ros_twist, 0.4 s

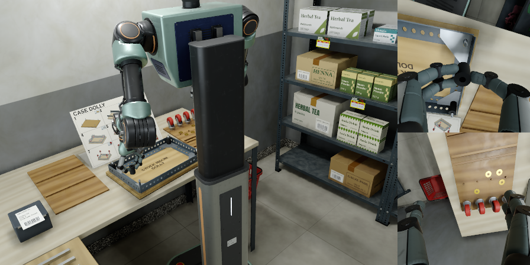R 513 -300 222, 0 0 -100, 0 100 0, 126, tips 0 -75 146, 12 74 147, -12 74 147. L 169 275 112, 0 0 -100, -36 93 0, 15, tips 0 17 129, 12 -15 131, -12 -15 131. Base. Camera -1035 595 895, 78 -42 -46, -50 -86 -6

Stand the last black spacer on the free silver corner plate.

right_twist: {linear: {x: 0.001, y: -0.001, z: -0.001}, angular: {x: 0.00, y: 0.00, z: 0.00}}
right_gripper: {position: 0.126}
right_thumb: {thumb_x: 0.000, thumb_y: 0.000, thumb_z: 0.000}
right_index: {index_x: 0.000, index_y: 0.000, index_z: 0.000}
right_middle: {middle_x: 0.000, middle_y: 0.000, middle_z: 0.000}
left_twist: {linear: {x: -0.028, y: -0.010, z: -0.012}, angular: {x: 0.00, y: 0.00, z: -0.03}}
left_gripper: {position: 0.000}
left_thumb: {thumb_x: 0.000, thumb_y: 0.000, thumb_z: 0.000}
left_index: {index_x: 0.000, index_y: 0.000, index_z: 0.000}
left_middle: {middle_x: 0.000, middle_y: 0.000, middle_z: 0.000}
cmd_vel: {linear: {x: 0.000, y: 0.000}, angular: {z: 0.000}}
